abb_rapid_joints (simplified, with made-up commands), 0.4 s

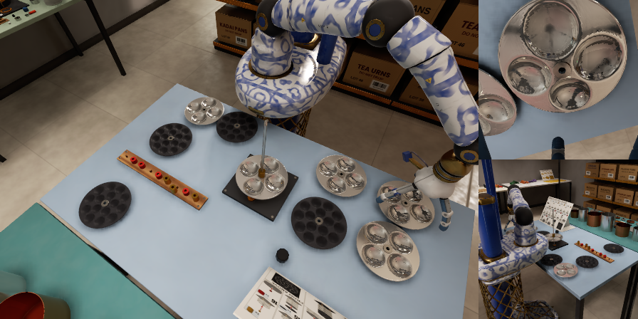R joints -72 67 0 58 -1 55 -49, 248 579 831, 1 -1 -100, -53 85 -1, 142, tips 0 -95 138, 83 48 138, -83 48 138. Torso joints 584. Base. Camera 783 338 1515, -48 -33 -82, -53 85 -3
MoveAbsJ [-72.0,67.3,0.4,58.2,-0.9,54.7,-49.3], v10, fine, tool0;
g_MoveTo 142.1;
Set_thumb [0.0,-95.5,138.4];
Set_index [83.3,48.4,138.0];
Set_middle [-82.9,47.7,138.2];
Set_torso [584.4];
Set_base [0.0,0.0,0.0];

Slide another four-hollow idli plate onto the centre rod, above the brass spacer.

MoveAbsJ [-71.9,69.8,1.1,59.2,-1.2,50.5,-50.1], v80, fine, tool0;
Set_thumb [0.0,-79.3,146.6];
Set_index [68.6,40.0,146.5];
Set_middle [-68.3,39.9,146.7];
Set_base [-0.1,0.0,0.0];
